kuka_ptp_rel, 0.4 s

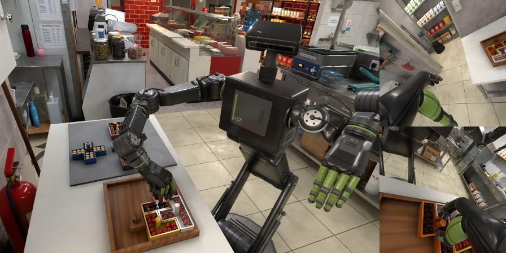R joints 81 26 -88 70 122 -80 -87, 479 -70 64, -1 2 -100, -58 81 3, 30, tips 15 24 124, 24 70 126, 6 69 125, -10 40 64, -21 38 57. L joints 32 85 12 128 90 -98 37, 344 363 304, 0 0 -100, -100 0 0, 96, tips 15 12 123, 21 -106 124, 4 -106 125, -13 -107 122, -28 -104 102. Torso joints 392. Base. Camera 909 440 684, -65 -60 -46, -70 71 7

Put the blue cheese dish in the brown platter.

R: PTP_REL {A1 2.76, A2 5.44, A3 2.39, A4 4.02, A5 0.88, A6 -1.38, A7 5.25}
R: GRIP(29.0)
R: SET_little({little_x -0.5, little_y 0.2, little_z 1.3})
L: PTP_REL {A1 0.13, A2 0.35, A3 -0.23, A4 0.12, A5 0.19, A6 0.29, A7 0.17}
